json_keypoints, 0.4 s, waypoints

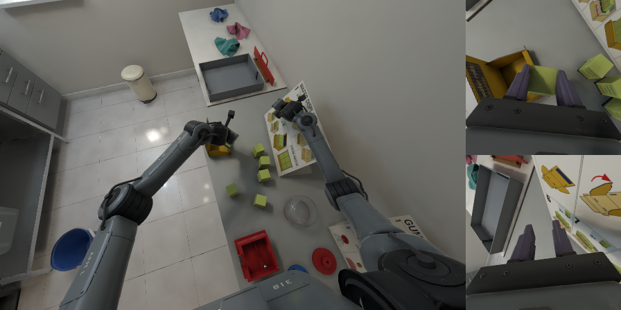R 688 -417 949, 68 -18 -71, -66 -56 -50, 32. L 600 -132 959, 43 -38 -82, -78 -61 -12, 45. Base. Camera 216 -18 1616, 38 -12 -92, -30 -95 0
{"right": {"points": [606.6, -395.2, 1034.3, 705.7, -402.0, 962.0, 671.0, -431.2, 936.1]}, "left": {"points": [549.0, -85.7, 1057.2, 574.9, -151.5, 954.9, 625.6, -111.7, 962.8]}, "base": [0.0, 0.0, 0.000]}

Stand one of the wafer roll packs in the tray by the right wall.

{"right": {"points": [606.9, -395.1, 1034.5, 706.0, -401.9, 962.3, 671.3, -431.0, 936.3]}, "left": {"points": [597.9, -94.9, 1067.1, 667.5, -135.4, 973.9, 689.5, -85.9, 985.3]}, "base": [-0.1, 0.0, 0.000]}
